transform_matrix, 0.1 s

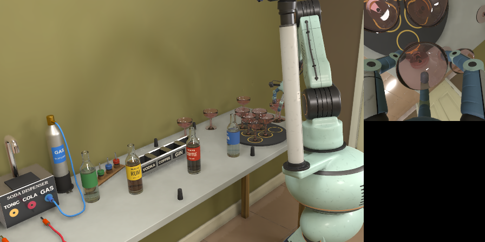R 412 -286 141, 31 2 -95, 50 -86 15, 61, tips 0 -47 147, 38 21 147, -22 13 148. Base. Camera -843 1147 776, 79 -51 -35, -56 -83 -6
matrix: 0.811 0.496 0.310 0.412 0.516 -0.856 0.017 -0.286 0.274 0.146 -0.951 0.141; gripper: 0.061; thumb: 0.000 -0.047 0.147; index: 0.038 0.021 0.147; middle: -0.022 0.013 0.148
base: 0.000 0.000 0.000

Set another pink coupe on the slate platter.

matrix: 0.788 0.532 0.309 0.409 0.551 -0.834 0.031 -0.279 0.274 0.146 -0.951 0.126; gripper: 0.047; thumb: 0.000 -0.042 0.146; index: 0.031 0.014 0.146; middle: -0.017 0.009 0.146
